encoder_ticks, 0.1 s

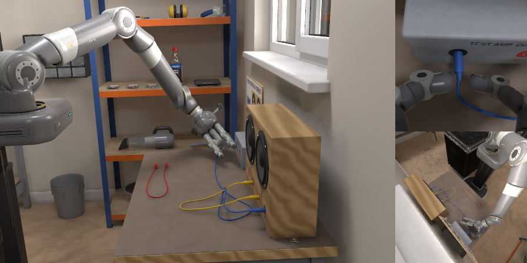R joints -46 65 -4 78 114 -37 34, 706 400 50, 68 -13 -73, -10 -99 8, 17, tips 0 -21 158, 30 119 162, 0 19 160, -30 124 158. Torso joints 834. Camera 500 -1142 537, 5 96 -26, 100 -6 -3
1519,2793,1998,2941,3348,1624,2437,17,0,-21,158,30,119,162,0,19,160,-30,124,158,834

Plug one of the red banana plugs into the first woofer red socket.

1499,2736,1987,3022,3307,1649,2459,16,0,-21,157,30,123,159,0,19,160,-30,125,157,834
